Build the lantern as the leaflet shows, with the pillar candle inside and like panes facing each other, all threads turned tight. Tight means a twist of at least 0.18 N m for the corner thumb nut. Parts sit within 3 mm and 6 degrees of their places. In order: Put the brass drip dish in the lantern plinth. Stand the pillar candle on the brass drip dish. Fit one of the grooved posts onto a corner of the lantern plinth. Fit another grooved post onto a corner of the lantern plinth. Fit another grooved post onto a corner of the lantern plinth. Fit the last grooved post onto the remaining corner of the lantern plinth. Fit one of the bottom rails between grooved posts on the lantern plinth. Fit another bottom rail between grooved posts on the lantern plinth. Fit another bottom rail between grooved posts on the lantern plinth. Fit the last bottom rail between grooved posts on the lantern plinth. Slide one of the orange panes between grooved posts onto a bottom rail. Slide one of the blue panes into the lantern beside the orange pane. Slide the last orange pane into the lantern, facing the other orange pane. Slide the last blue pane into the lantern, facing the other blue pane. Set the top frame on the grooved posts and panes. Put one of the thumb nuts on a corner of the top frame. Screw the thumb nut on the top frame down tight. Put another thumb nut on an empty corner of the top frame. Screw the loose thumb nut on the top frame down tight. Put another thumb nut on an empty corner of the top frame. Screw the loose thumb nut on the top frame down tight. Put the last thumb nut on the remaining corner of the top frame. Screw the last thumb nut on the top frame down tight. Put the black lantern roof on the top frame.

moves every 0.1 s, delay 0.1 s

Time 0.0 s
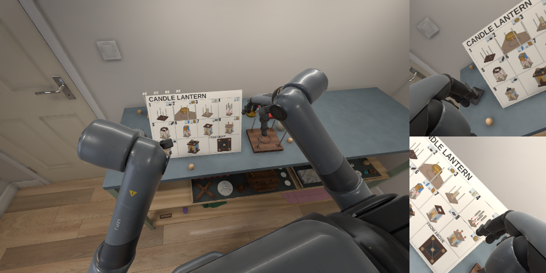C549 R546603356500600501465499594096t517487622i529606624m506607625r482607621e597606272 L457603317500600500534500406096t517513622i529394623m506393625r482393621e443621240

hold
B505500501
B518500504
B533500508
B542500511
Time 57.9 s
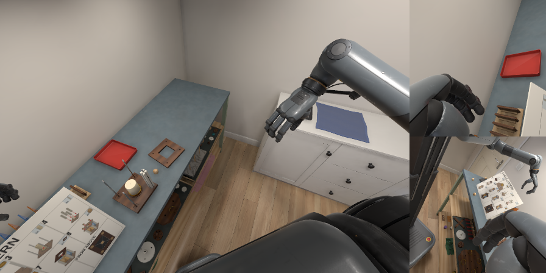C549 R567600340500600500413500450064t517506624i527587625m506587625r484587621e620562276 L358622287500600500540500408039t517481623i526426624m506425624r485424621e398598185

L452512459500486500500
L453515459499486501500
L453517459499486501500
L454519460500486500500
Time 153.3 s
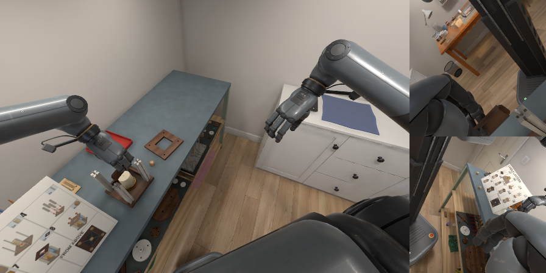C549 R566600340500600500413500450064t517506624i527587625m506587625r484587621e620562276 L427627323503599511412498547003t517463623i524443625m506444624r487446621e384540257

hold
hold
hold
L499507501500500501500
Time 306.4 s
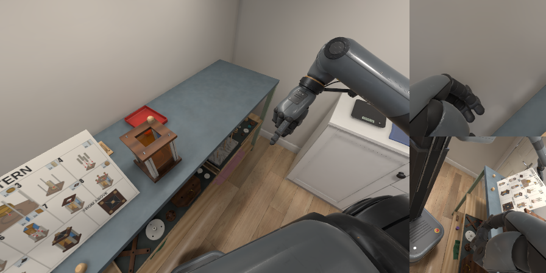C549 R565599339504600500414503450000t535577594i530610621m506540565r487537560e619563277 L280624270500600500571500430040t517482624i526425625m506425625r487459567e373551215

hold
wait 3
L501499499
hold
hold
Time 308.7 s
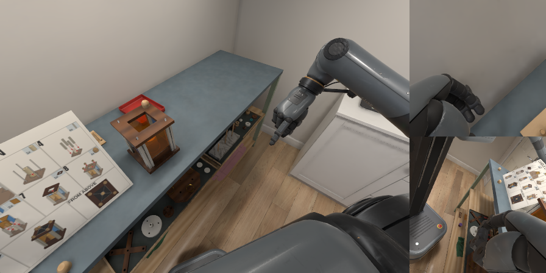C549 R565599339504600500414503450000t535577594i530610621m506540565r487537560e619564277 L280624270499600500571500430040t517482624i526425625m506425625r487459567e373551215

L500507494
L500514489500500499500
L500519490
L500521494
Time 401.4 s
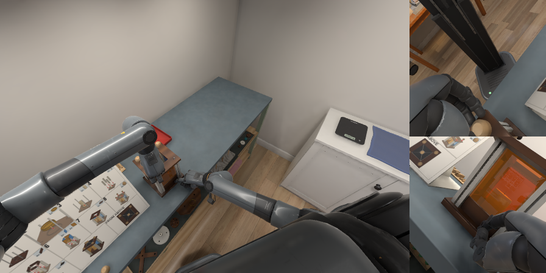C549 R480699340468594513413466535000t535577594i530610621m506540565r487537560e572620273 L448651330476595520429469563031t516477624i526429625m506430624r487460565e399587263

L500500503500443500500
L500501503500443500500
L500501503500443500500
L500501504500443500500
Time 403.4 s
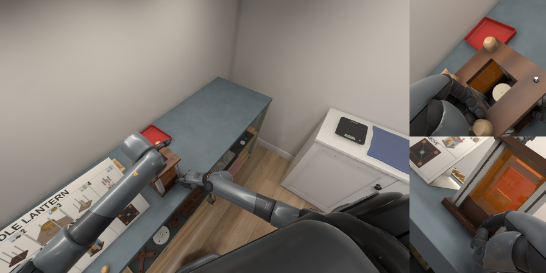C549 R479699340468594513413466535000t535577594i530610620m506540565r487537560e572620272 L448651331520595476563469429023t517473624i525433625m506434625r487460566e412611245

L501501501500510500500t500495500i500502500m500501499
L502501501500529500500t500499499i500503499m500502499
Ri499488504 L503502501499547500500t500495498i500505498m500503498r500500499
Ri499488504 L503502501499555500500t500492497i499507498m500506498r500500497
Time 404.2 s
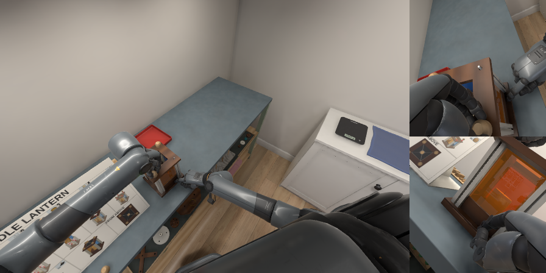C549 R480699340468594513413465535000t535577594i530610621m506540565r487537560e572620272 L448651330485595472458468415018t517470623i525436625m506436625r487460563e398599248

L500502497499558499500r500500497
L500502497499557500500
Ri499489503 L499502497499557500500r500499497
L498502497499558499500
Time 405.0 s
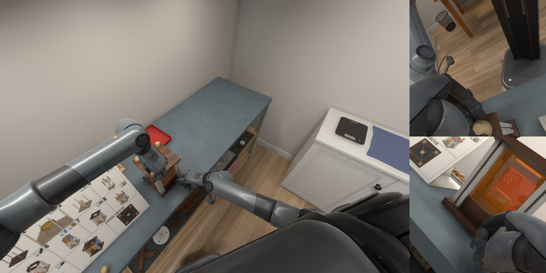C549 R479699340468594513413466535000t535577594i530610620m506540565r487537560e572620272 L448651329475595519424469557018t517470623i525436625m506436625r487458557e399585265

Ri499488504 L496501501500557501500
Ri499487504 L496502502500557501500
Ri499487504 L496501502499557500500
Ri499488504 L496501503499557500500
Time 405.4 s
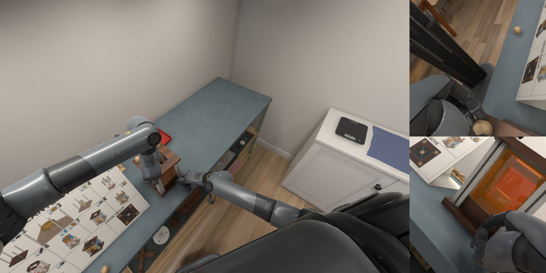C549 R479699340468594513413466535000t535577594i530610620m506540565r487537560e572620273 L447651330498595531495469595018t517471623i525436625m506436625r487458556e401580270

L497501504500553500500
Ri499488504 L499501503500533500500
hold
Lt501492498m500504498r500499500
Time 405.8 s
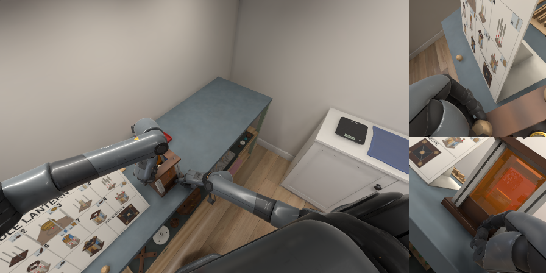C549 R480699340468594513413466535000t535577594i530610620m506540565r487537560e572620273 L447651330517595525551470581018t517470623i525436625m506436625r487458556e401577272

L500501502500500500500t501494499i500504499m500503499
Ri499488504 Lt501493498m500504498
Ri499488504 Lt500495499i500503499m500503499
Ri499488504 L500501502500499500500t500498500i500501500m500501500
Ri499488504 L500501502500498500500t500501500i500499500m500499500
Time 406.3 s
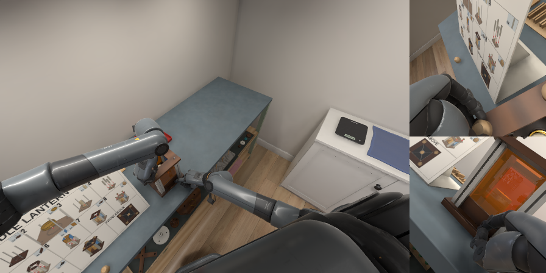C549 R480699340468594513413466535000t535577594i530610621m506540565r487537560e572620273 L447651330516595525551470581019t517471623i525435625m506436625r486457556e401577272

L500501502500496500500t500501500m500499500
L500501501500491500500t500502500i500498500m500498500
Ri499488503 L500501501500472500500t500503500i500498500m500497500
L501500500500453500500t500505500i501494500m500494500r500501502e501508497
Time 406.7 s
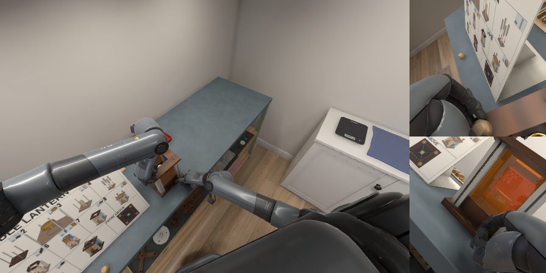C549 R479699340468594513413465535000t535577594i530610621m506540565r487537560e572620273 L447651330510595529532469590023t517473623i525433625m506433625r486457556e401579271

Ri499488503 L502500500500444500500i500496500r500501505
L502500501500443500500r500501505
L502501501500443500500m500499500r500501505
L502501501500443500500r500501505
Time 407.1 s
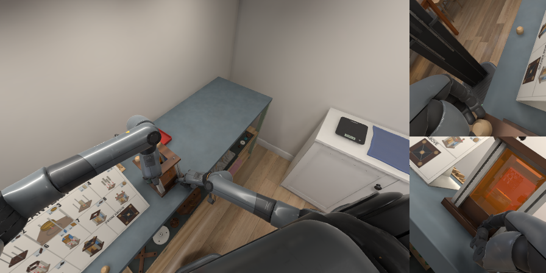C549 R479699340468594513413466535000t535577594i530610620m506540565r487537560e572620272 L447650330484595527453469583031t517477623i526429625m506429625r487459562e401583267

L502501502500443500500m500501499r500501505
L501500503500443500500e490508482
L500500503500443500500m500501500
L500501503500443500500
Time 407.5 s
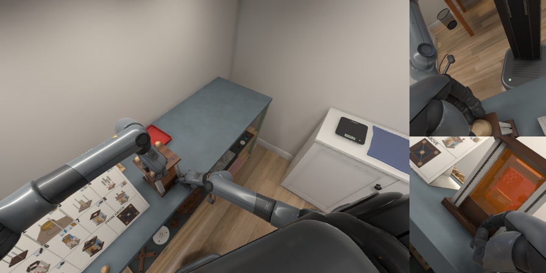C549 R479699340468594513413466535000t535577594i530610620m506540565r487537560e572620272 L448650330469595508409468527031t517477623i526429625m506430624r487460566e398587262

L500501503501443500500
L500500503501443500500
Ri499489504 L499500504501443500500
Ri499489504 L499501504500443500500
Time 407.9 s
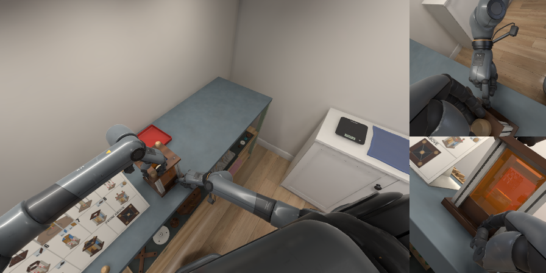C549 R480699340468594513413466535000t535577594i530610620m506540565r487537560e572620272 L448650330474595482421468447031t517477623i526429625m506430625r487460567e396592253

L499501503500443500500
Ri499488504 L498501503500443501500
Ri499488504 L497501503500443501500
L497501502500443501500
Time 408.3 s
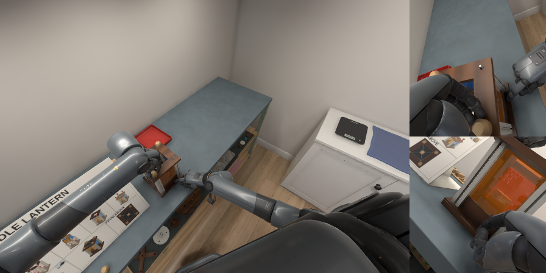C549 R480699340468594513413466535000t535577594i530610621m506540565r487537560e572620272 L448651330501595468500468405031t517477623i526429625m506430625r487460567e401603246

L497501501500443501500
Ri499489503 L498501500500447501500
L499501500500467501500
hold
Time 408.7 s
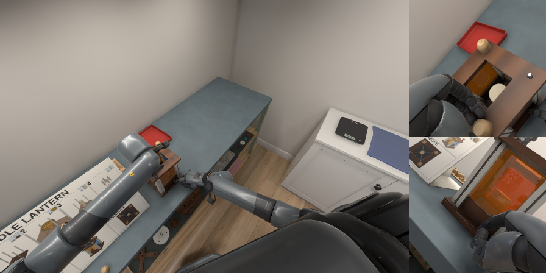C549 R479699340468594513413466535000t535577594i530610621m506540565r487537560e572620272 L448651330521595477562468428031t517477623i526429625m506430625r487460567e411610245

Ri499488503
L499501501499500501500
hold
hold
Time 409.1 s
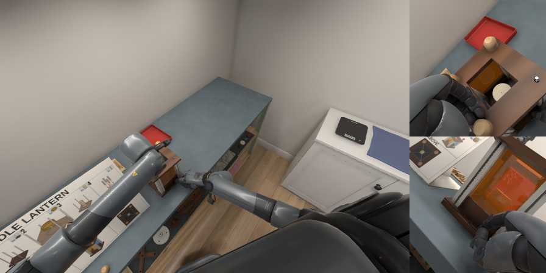C549 R480699340468594513413466535000t535577594i530610620m506540565r487537560e572620272 L448651330521595476564469430031t517477623i526429625m506430625r487460567e411610245

Ri499488504 L501500501500501500500t500498500i500505499m500503500
Ri499488504 L501501502500503500500t500492500i499507499m500505500
Ri499488504 L500501502500505500500t500490500m500505500
Ri499488504 L500501501500509500500t500496500i500502500m500505500
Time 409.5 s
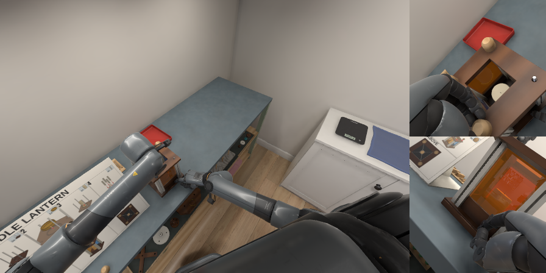C549 R479699340468594513413466535000t535577594i530610620m506540565r487537560e572620272 L448651331520595476562469428023t517473624i525434624m506433625r487460567e411610245

Ri499488504 L501501501500528500500t500497500i500498500m500506500
Ri499488504 L502502501500547500500t500499499i500501500m500502499
Ri499488504 L503502501500556499500t500494498i500504499m500503498r500500498e473479502
Ri499488504 L503502500500557499500t500490497i500506499m500504497r500500497
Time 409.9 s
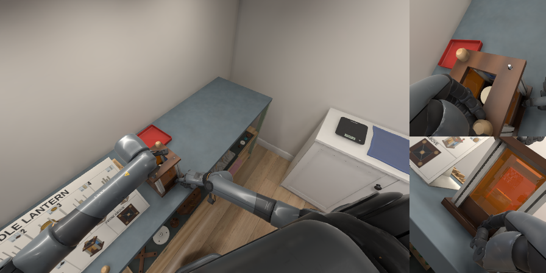C549 R480699340468594513413466535000t535577594i530610621m506540565r487537560e572620273 L448651331505595469518469407019t517470624i525434625m506435625r487460567e405607245

L503501500500557500500
L503501499499557500500m500505498r500500497
L502501498499557499500r500500497
L501501498499558499500t501491498i500503499
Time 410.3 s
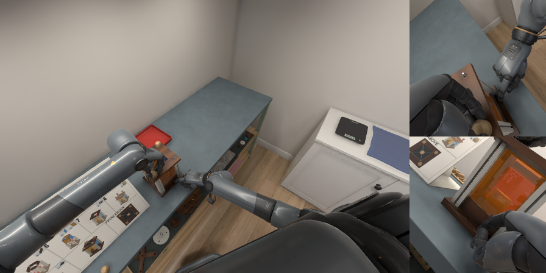C549 R480699340468594513413465535000t535577594i530610621m506540565r487537560e572620272 L449651330477595478433468433018t517469623i525436624m506435624r487459562e396594251

L500501498500558499500r500500497
L499501498500557500500
Ri499489503 L499501498499557500500
L498501498499557500500r500499497
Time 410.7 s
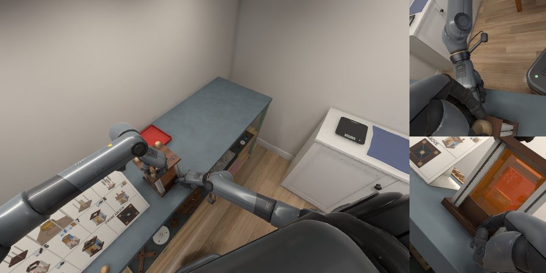C549 R480699340468594513413465535000t535577594i530610621m506540565r487537560e572620272 L448651329469595503406468509017t517469623i525436624m506435624r487459559e396587259

L497501499499557500500
Ri499488503 L497501500499557500500
Ri499488503 L497501500500557500500
L497501501500557500500r500499499
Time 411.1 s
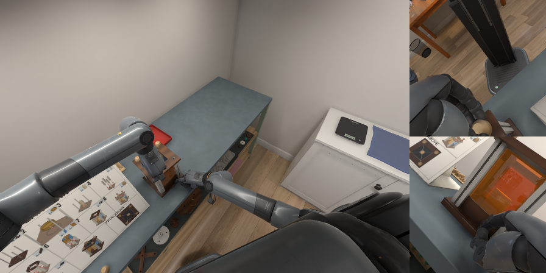C549 R479699340468594513413466535000t535577594i530610620m506540565r487537560e572620272 L447651329482595526446469578017t517469623i525436624m506435624r487458557e400583267

Ri499488504 L497501502499557500500
Ri499487504 L497501502499557500500
Ri499487504 L497501503500557500500
Ri499488504 L498501503500553500500
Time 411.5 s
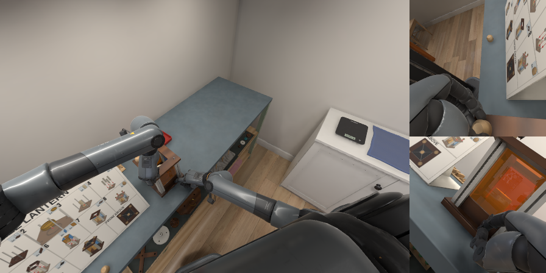C549 R479699340468594513413466535000t535577594i530610620m506540565r487537560e572620272 L447651330505595530516470594017t517469623i525436624m506435624r486458556e401579271

Ri499488504 L499501503500533501500
Ri499488504 L500501502500511500500
Ri499488504 Lt500493498
Ri499488504 Lt500495499i500502500m500504499
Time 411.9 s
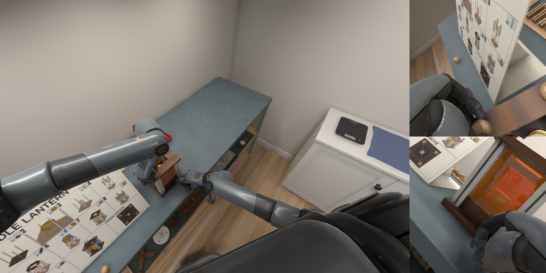C549 R480699340468594513413466535000t535577594i530610621m506540565r487537560e572620272 L447651330517595526551470580017t517469623i525436624m506435624r486457556e401576272

Ri499488504 Lt500496499m500503499
Ri499488504 Lt500499500i500501500m500501500
L500501501500498500500t500501500i500500499m500499500
Ri499488503 L500501501500496500500i500499500
Ri499488503 L500501501500491500500t500502500i500498500m500498500
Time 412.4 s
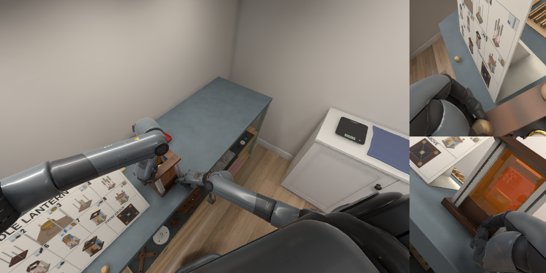C549 R480699340468594513413465535000t535577594i530610621m506540565r487537560e572620272 L447651330516595526549469582020t517470623i525435624m506434625r486457556e401576272

Ri499488503 L501501500500472500500t500502500i500497500m500497500
L502500500500453500500t500504500i500496500m500495500e501508496
L502500500500445500500m500497500
L502500500500443500500t500504500m500499500r500501503
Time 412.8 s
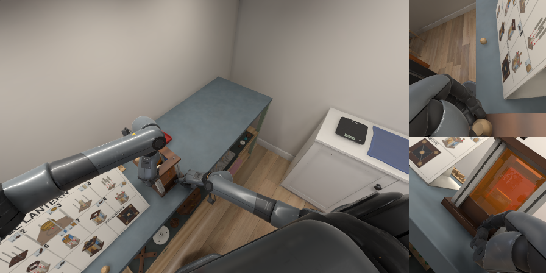C549 R479699340468594513413466535000t535577594i530610620m506540565r487537560e572620272 L447651330497595531493469595027t517474623i526431624m506429625r486457556e401580270

L502500501500443500500r500502506
L501500502500443499500r500503507
Ri499489504 L501501502500443499500r500501506e491509484
Ri499489504 L501501502500443500500t500501500i500499500r500500505
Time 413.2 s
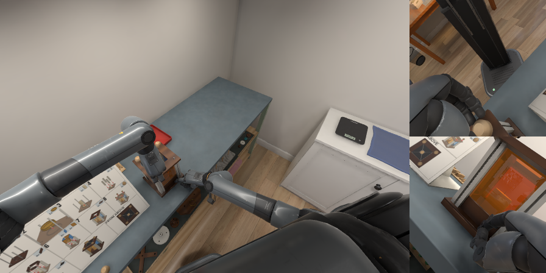C549 R479699340468594513413466535000t535577594i530610620m506540565r487537560e572620272 L448651329477595521429469564030t517476623i526430624m506430625r487460562e400584266

L502501503500443500500
Ri499488504 L501501503500443500500
Ri499488504 L500500504500443500500
Ri499488504 L499500504501443500500
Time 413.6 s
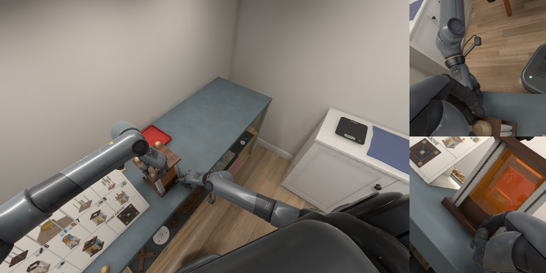C549 R480699340468594513413466535000t535577594i530611621m506540565r487537560e572620272 L448651329469595495406468487031t517477623i526429624m506430625r487460566e396589258

Ri499488504 L499501503501443500500
L499501503501444500500
Ri499488503 L498501504500444500500
Ri499489503 L498501504500443500500
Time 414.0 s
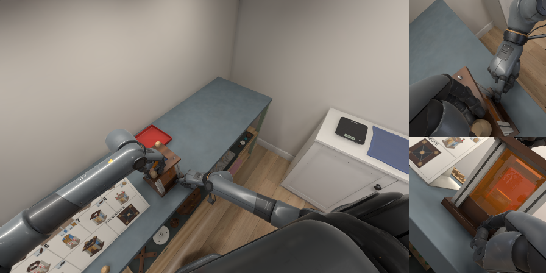C549 R480699340468594513413466535000t535577594i530610621m506540565r487537560e572620273 L449651330484595473449468420031t517477623i526429624m506430625r487460566e396595250

L497501502500443501500
Ri499488503 L497500501500443501500
Ri499488503 L498500501500443501500
L498501501500447501500
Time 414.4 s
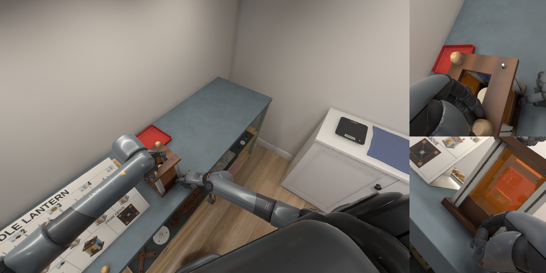C549 R480699340468594513413466535000t535577594i530610620m506540565r487537560e572620273 L448651330510595470529468410031t517477623i526429624m506430625r487460566e403604245

Ri499488504 L499501501500467501500
Ri499488504
Ri499488504
Ri499488504 L499501500499500501500
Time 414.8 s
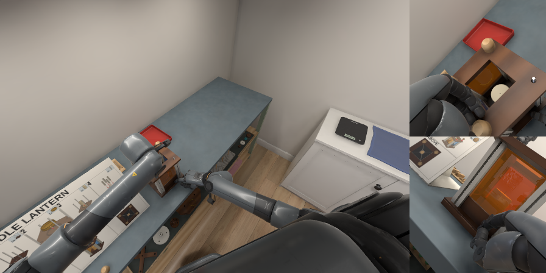C549 R479699340468594513413466535000t535577594i530610620m506540565r487537560e572620272 L448651331521595477562469428031t517477623i526429624m506430625r487460566e410610245

Ri499488504
Ri499488504 L500501501500500500500
Ri499488504 Lt500497500i500502500m500503500
Ri499488504 L499501501500501500500t500495500i499508500m500505500
Ri499488504 L499501502500502500500i499510500m500505500
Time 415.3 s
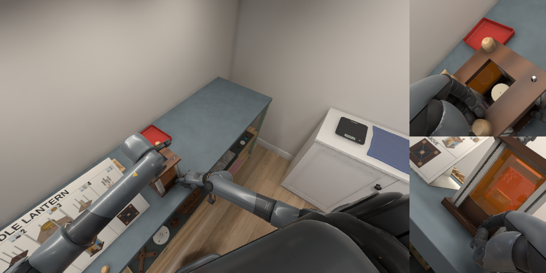C549 R479699340468594513413466535000t535577594i530610621m506540565r487537560e572620272 L448651330520595477563469428030t517476623i526430624m506430625r487460566e410610245

Ri499488504 L500501502500504500500t500496500i500505500m500505500e495496501
L500501501500510500500t500497500i500499500m500505500
Ri499488503 L502501501500529500500t499497500
Ri499488503 L503501501500547500500t499500500i500503500m500501500
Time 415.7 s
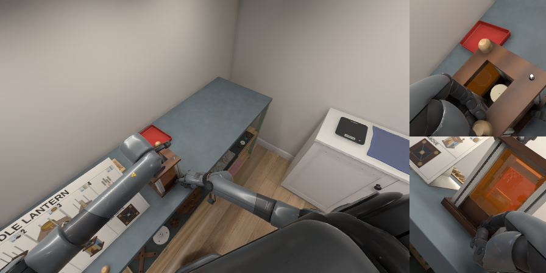C549 R480699340468594513413466535000t535577594i530610621m506540565r487537560e572620272 L448651331518595475556469423020t517471624i525435625m506436625r487460566e408609245

Ri499488503 L503502500500555500500t500496499i500505499m500502499
Ri499489503 L503502500499557500500t501493498i499507499m500504498r500500497
L503501499499557500500t501490497i499507498m500505498
L503501498499557499500r500500497
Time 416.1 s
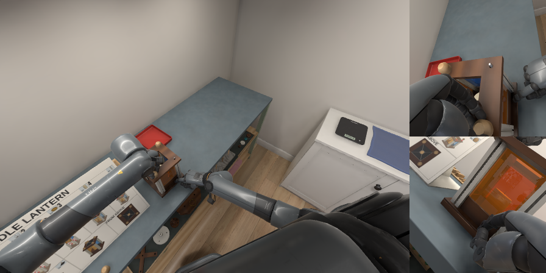C549 R480699340468594513413466535000t535577594i529609621m506540565r487537560e572620272 L449651330491595470476469408018t517470623i525435625m506437625r487460565e398598248

L502501498499557499500t501492498r500500497
L500501497500557499500r500500497
Ri499489504 L500501497500558500500
L499501497499557500500r500500497
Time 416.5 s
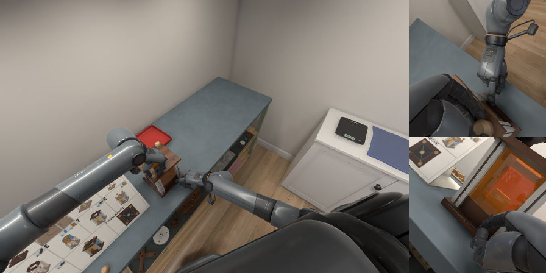C549 R479699340468594513413466535000t535577594i530610620m506540565r487537560e572620272 L448651330472595488414469459017t517470623i525435625m506437625r487460561e395590254

L498501497499557500500
Ri499488504 L497501497499557500500
Ri499488504 L497501498499557501500r500499498
Ri499487504 L496501499499557501500
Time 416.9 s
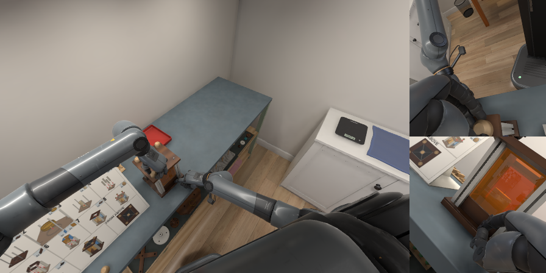C549 R479699340468594513413466535000t535577594i530611620m506540565r487537560e572620272 L448651329471595510410469530017t517470623i525436625m506437625r487460559e396586261

Ri499487504 L495501500499557500500
Ri499487504 L495501501500557500500r500499499
Ri499487504 L495501502500557501500
Ri499487504 L495501503500557501500
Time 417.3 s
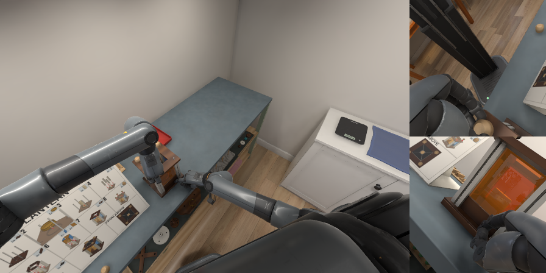C549 R479699340468594513413466535000t535577594i530611620m506540565r487537560e572620273 L448651329489595529465469589017t518470623i525435625m506437625r487458557e400581268

Ri499487504 L495501504500557501500
Ri499487504 L495501505500553501500t498492497r500499500
Ri499487504 L496501505500533501500
hold
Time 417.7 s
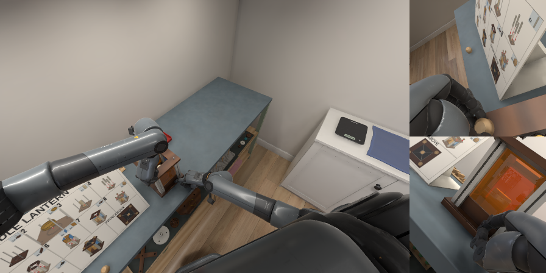C549 R479699340468594513413466535000t535577594i530611621m506540565r487537560e571620273 L447651330516595526548470582016t518469623i525434625m506439624r486457557e401576273

Ri499486504 L496501505501502500500t499493498i499508498m500501499
Ri499486504 L499501502500500500500
Ri499486504
Ri499487503
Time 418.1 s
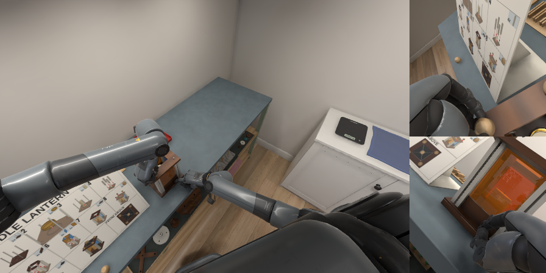C549 R479699340468594513413466535000t535577594i530610621m506540565r487537560e572620273 L447651329517596524552470580016t517469623i525435625m506439624r486457557e401576272

Ri499487503
hold
Ri499487504 L499502503t500494499i500505499
L498502504501500500500t500498500i500502500m500501500
Ri499486504 L497502505502499500500t500501500i500499500m500499500
Ri499487504 L497502505501497500500t500501500i500499500m500499500
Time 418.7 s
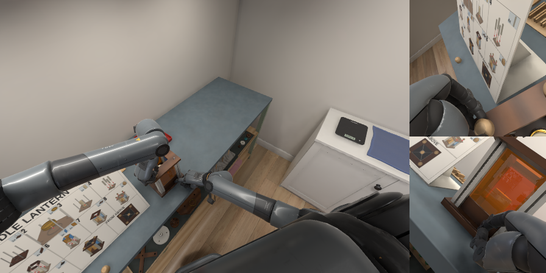C549 R479699340468594513413466535000t535577594i530610620m506540565r487537560e572620273 L447651329517595525552470580017t516470623i525435625m506439624r486457557e401576272

Ri499487504 L498502505501492500500t501502500i500498500m500498500
Ri499487504 L499501504501478500500t501502500i500498500m500498500
R503509500i499487504 L500500502500464499500t501505500i501495500m500495500r500501501
Ri499487504 L501500501500458499500m500495499r500501505
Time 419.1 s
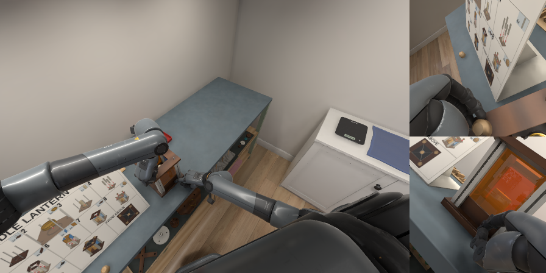C549 R479699340468594513413466535000t535577594i530610621m506540565r487537560e572620273 L447651330510595530531469590023t517472623i525432625m506434624r486457557e401578271

Ri499487504 L502500501500457500500i500498500m500494500r500503507
Ri499487504 L503501501499457499500r500502507
Ri499487504 L502501501498458499500t500501501m500499501r500501505
Ri499487504 L501501502496459498500r500500503e497505494
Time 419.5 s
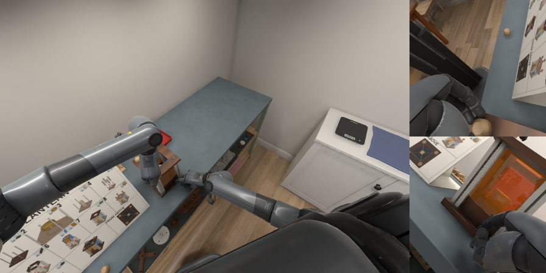C549 R479699340468594513413465535000t535577594i530610620m506540565r487537560e572620273 L447651330491595529469470590031t517476623i526429625m506428624r487460564e401583268

Ri499487504 L500501502494459496500r500500502
Ri499487504 L499502503493459493500m500501500
Ri499487504 L499502503494459491500
Ri499487504 L498502502495459490500
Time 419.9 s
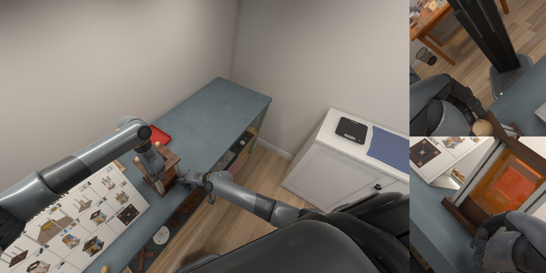C549 R479699340468594513413465535000t535577594i530610620m506540565r487537560e572620272 L447651330484598514425479562031t517477624i526430625m506429625r487460566e400585265

Ri499487504 L498502501496460490500
Ri499487504 L498503501498460489500
Ri499487504 L498502501499462490500e485509467
Ri499487504 L499501501500477494500
